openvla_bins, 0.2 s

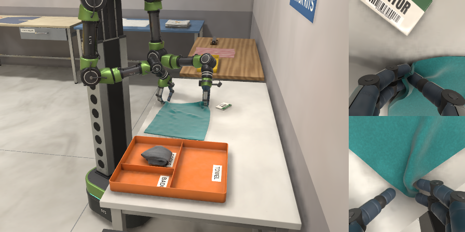R -53 -94 1915, 0 90 43, -76 28 -59, 30, tips 0 -26 146, 12 23 147, -12 19 146. L 177 -73 1865, 0 90 43, -16 42 -89, 0, tips 0 9 144, 12 -4 147, -12 -3 146. Base. Camera 762, 0 -90 -43

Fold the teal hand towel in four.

128 118 123 128 128 128 70 128 129 128 128 127 128 128 128 128 128 128 128 128 128 128 0 128 128 128 128 128 128 128 128 128 128 128 128
